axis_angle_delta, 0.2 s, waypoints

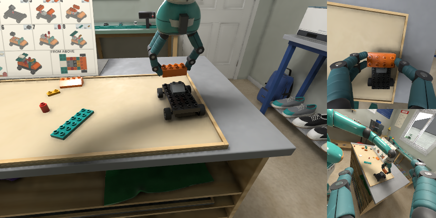R 290 -242 407, 45 86 -23, 84 -33 43, 126, tips 0 -75 146, 12 74 147, -12 74 147. L 586 16 96, 26 5 -96, 26 -97 2, 57, tips 0 37 145, 12 -38 147, -12 -37 146. Base. Head 5 35. Camera 195 8 240, 81 7 -58, 9 -100 0

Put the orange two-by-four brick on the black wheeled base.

right position: 0.0 0.0 0.0
left position: 0.1 -0.4 -0.3; rotation: 0.19 0.98 -0.04 1.7; gripper: 4.3; thumb: 0.0 -2.8 -0.8; index: 0.0 2.4 -0.5; middle: 0.0 2.4 -0.5
base: 0.0 0.0 0.0
